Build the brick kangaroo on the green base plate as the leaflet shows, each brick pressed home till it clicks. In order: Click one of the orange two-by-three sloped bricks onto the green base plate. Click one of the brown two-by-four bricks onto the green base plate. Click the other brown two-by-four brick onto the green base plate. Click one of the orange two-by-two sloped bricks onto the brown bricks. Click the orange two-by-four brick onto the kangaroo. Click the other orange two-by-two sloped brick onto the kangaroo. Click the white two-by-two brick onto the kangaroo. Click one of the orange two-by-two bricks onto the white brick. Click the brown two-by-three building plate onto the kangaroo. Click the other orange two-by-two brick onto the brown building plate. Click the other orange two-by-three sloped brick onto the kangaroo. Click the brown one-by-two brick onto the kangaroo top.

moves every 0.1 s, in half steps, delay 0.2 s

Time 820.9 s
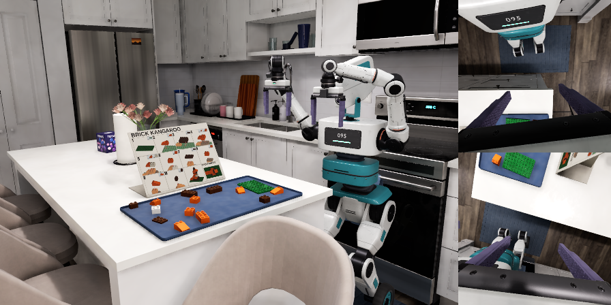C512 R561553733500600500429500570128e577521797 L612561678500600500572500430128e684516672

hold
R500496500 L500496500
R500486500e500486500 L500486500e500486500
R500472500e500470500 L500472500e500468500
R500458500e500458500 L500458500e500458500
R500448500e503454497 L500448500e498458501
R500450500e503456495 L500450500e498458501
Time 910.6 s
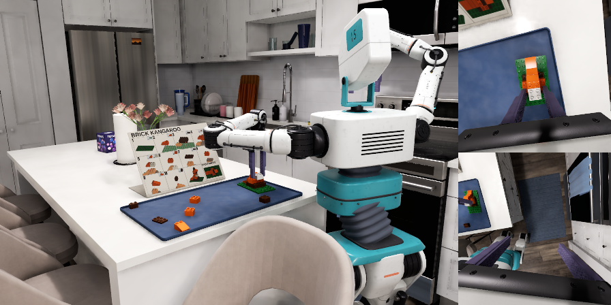C512 R649523666500600500594500533128e700490624 L529611647500600501584500554043e486554586

L499470498500500500506
L490478488500504500500
L476490476500508500500
L458498456500512500500
L442500440500516500500
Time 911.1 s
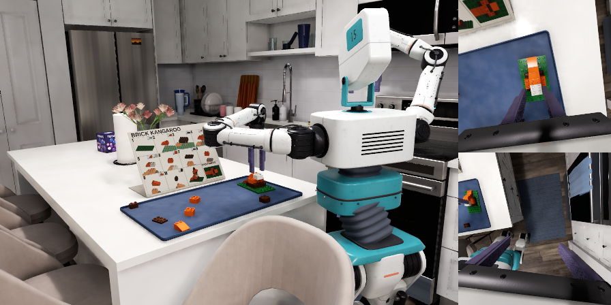C512 R649523666500600500594500533128e700490624 L527605644500600501586500551049e485552583

L432500426498520501500
L428500421498524501500
L428500419500524500500
L426500420500522500500
L426500420498522501500
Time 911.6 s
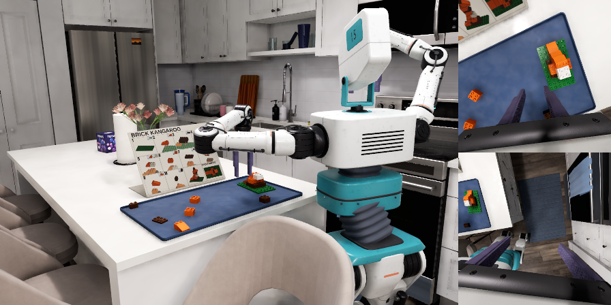C512 R649523666500600500594500533128e700491624 L509605625500600501594500534049e479553557

L426502420498524501500
L426502420498524501500
L426504420498524501500
L424508420498524501500
L424512420498524501500
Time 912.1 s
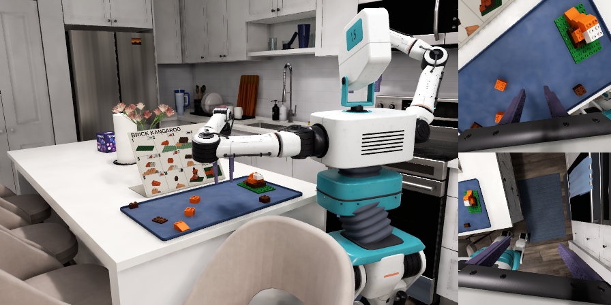C512 R649523666500600500594500533128e700491624 L488605603500600501599500513049e482553529

L426518420498524501500e529504431
L427520422498522501500e529508437
L430522427500522500500
L438522433501520502500
L454522449499514502500
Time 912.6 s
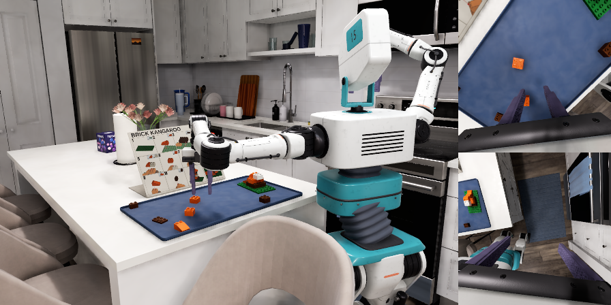C512 R649523666500600500594500533128e700491624 L468610582501600501600499491049e490554511

L469520467498510501500
L485520486
L494516495
L500510500
L502506499
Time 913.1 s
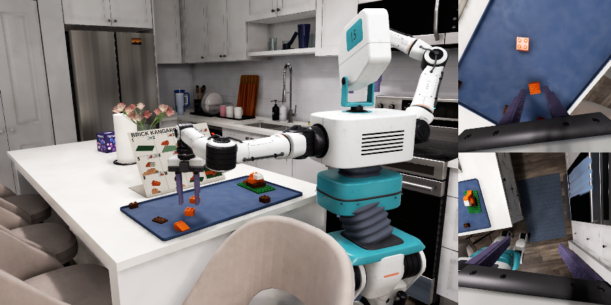C512 R649523666500600500594500533128e700491624 L461615574501600500599499484049e493553506

L500504500
L500502500
hold
hold
L500514500
L500528500
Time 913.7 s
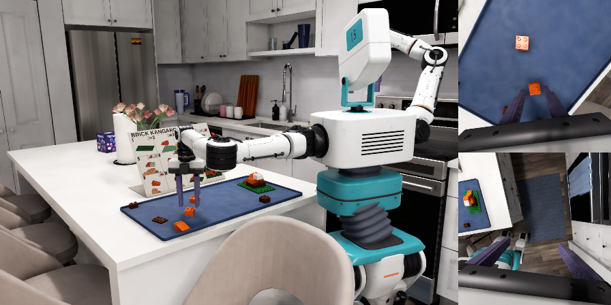C512 R649523666500600500594500533128e700491624 L461616574500600500599500484049e493553506

L501530502
L501522502501500502460
L500512500501500502460
L499506498500500500460
hold
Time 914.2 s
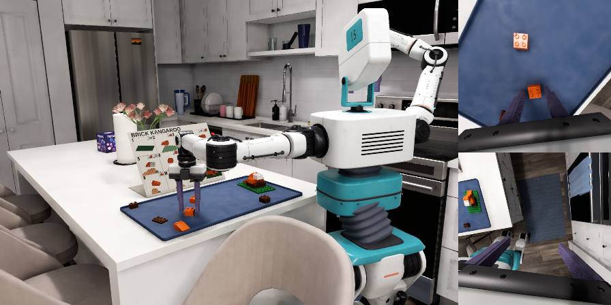C512 R649523666500600500594500533128e700491624 L461622574500600500599500484049e493553506

hold
hold
hold
L500500500500500500467
hold
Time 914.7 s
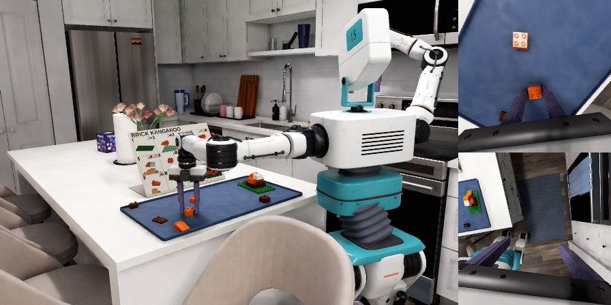C512 R649523666500600500594500533128e700491624 L461623574500600500599500484031e493553506

hold
L504494505
L509488510500498500500e497506503
L522480525500494500500e492510509
L536472544500488500500
L551466560500484500500
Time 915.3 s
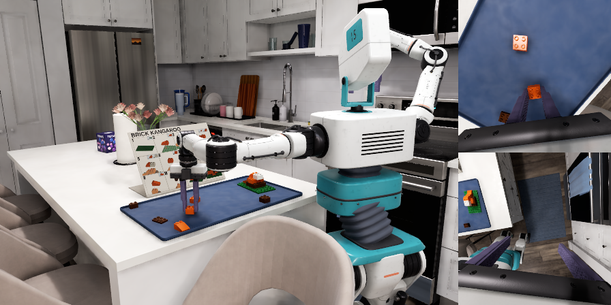C512 R649523666500600500594500533128e700490624 L463620576500600500599500486030e493554507

L563462571500480500500
L569460577499478498500
L570458579499478498500
L570460579500478500500
L570464579502478499500
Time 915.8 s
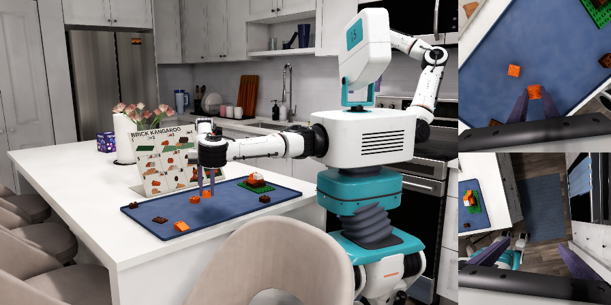C512 R649523666500600500594500533128e700490623 L480610595500600499600500504030e485554522

L570472579502476499500
L570480579501476498500
L570488579499478498500e488492600
L568496580500478500500e496488597
L568500580502478499500e502490598
